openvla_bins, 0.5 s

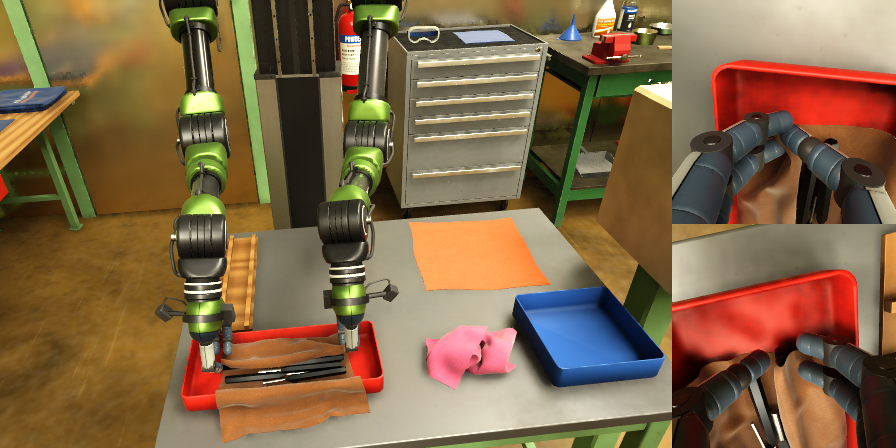R -209 238 889, 4 78 63, 1 -63 78, 20, tips 0 -19 145, 12 18 146, -12 18 146. L 25 215 907, 3 78 62, 9 62 -78, 0, tips 0 6 146, 12 -2 146, -12 -5 148. Base. Camera 1560, -4 -84 -54

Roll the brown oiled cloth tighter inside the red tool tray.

138 128 130 114 129 128 41 128 128 128 128 128 128 128 129 128 128 128 128 128 128 128 0 128 128 128 128 128 128 128 128 128 128 128 128
